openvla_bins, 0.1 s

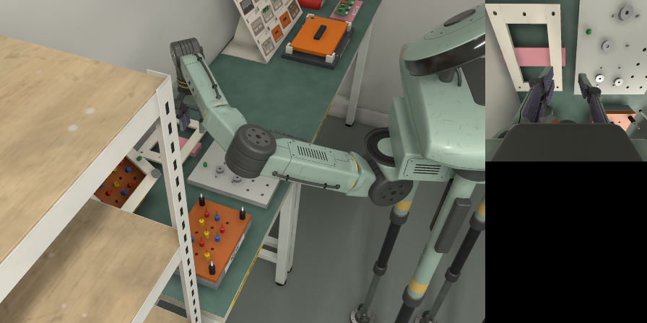R -144 -109 1505, 1 71 70, 92 27 -29, 44. Base. Camera 1094, 0 -71 -71

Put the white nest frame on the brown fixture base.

125 130 139 128 128 128 94 128 128 128
